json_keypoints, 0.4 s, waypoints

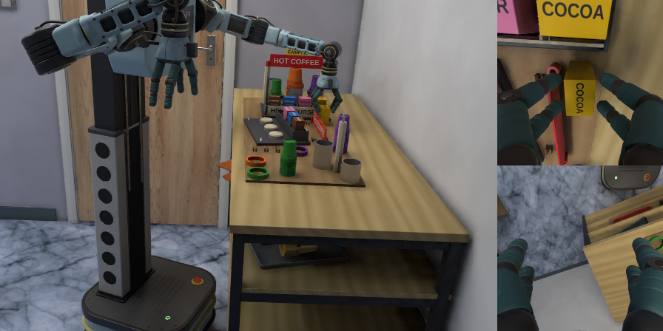R 319 -411 309, 0 0 -100, 0 100 0, 112, tips 19 -66 131, 19 66 131, -19 66 131, -19 -66 131. L 497 491 74, 0 0 -100, 91 41 0, 41, tips 19 29 131, 19 -29 131, -19 -29 131, -19 29 131. Base. Camera 857 -1428 619, -30 87 -39, 94 35 6
{"right": {"points": [318.8, -410.7, 428.5, 318.5, -476.6, 308.5, 318.9, -344.9, 308.5], "thumb": [18.6, -65.9, 131.1], "index": [18.6, 65.8, 131.2], "middle": [-18.6, 65.8, 131.2], "ring": [-18.6, -65.8, 131.2]}, "left": {"points": [497.1, 491.0, 194.4, 524.8, 503.4, 74.4, 469.0, 478.4, 74.5], "thumb": [18.6, 28.8, 130.8], "index": [18.6, -28.5, 130.8], "middle": [-18.6, -28.7, 130.8], "ring": [-18.6, 28.8, 130.8]}, "base": [0.0, 0.0, 0.000]}

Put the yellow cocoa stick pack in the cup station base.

{"right": {"points": [318.7, -411.0, 428.5, 318.5, -476.9, 308.5, 318.6, -345.2, 308.5], "thumb": [18.6, -65.8, 131.2], "index": [18.6, 65.7, 131.2], "middle": [-18.6, 65.7, 131.2], "ring": [-18.6, -65.7, 131.2]}, "left": {"points": [497.1, 491.4, 194.5, 518.3, 500.8, 74.4, 475.5, 481.1, 74.6], "thumb": [18.6, 20.8, 130.8], "index": [18.6, -21.6, 130.8], "middle": [-18.6, -21.2, 130.8], "ring": [-18.6, 20.8, 130.8]}, "base": [0.4, 0.3, 0.000]}
